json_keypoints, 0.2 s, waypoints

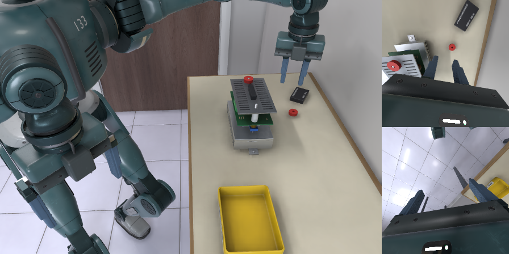R 391 -144 946, 0 0 -100, 0 100 0, 110. L 443 452 885, 1 -1 -100, 91 42 1, 35. Base. Camera 710 -232 1325, -52 54 -66, 74 67 -3
{"right": {"points": [390.5, -144.7, 1065.9, 390.6, -209.3, 945.7, 390.5, -79.3, 946.2]}, "left": {"points": [441.6, 452.9, 1005.4, 468.3, 463.6, 885.7, 417.9, 440.5, 885.2]}, "base": [0.0, 0.0, 0.000]}

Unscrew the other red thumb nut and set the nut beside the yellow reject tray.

{"right": {"points": [390.5, -144.7, 1065.9, 390.6, -209.2, 945.7, 390.6, -79.2, 946.2]}, "left": {"points": [420.7, 433.1, 1037.4, 448.9, 434.5, 917.6, 393.5, 431.5, 917.3]}}
